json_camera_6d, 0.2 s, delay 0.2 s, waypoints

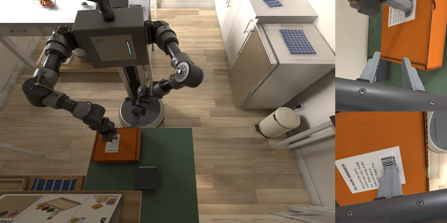R -335 158 940, 0 46 89, -2 -89 46, 0. L -201 81 901, -36 93 11, 14 -6 99, 40. Base. Camera 994, 0 -46 -89
{"right": {"position": [-0.335, 0.158, 0.940], "rotation": [-1.000, 0.018, -0.009, -0.020, -0.887, 0.462], "gripper": 0.000}, "left": {"position": [-0.201, 0.081, 0.901], "rotation": [-0.922, -0.372, 0.110, 0.143, -0.061, 0.988], "gripper": 0.040}, "base": [0.000, 0.000, 0.000]}

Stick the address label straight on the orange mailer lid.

{"right": {"position": [-0.335, 0.153, 0.931], "rotation": [-1.000, 0.027, -0.012, -0.029, -0.887, 0.461], "gripper": 0.000}, "left": {"position": [-0.201, 0.082, 0.901], "rotation": [-0.922, -0.372, 0.110, 0.143, -0.062, 0.988], "gripper": 0.040}, "base": [0.000, 0.000, 0.000]}
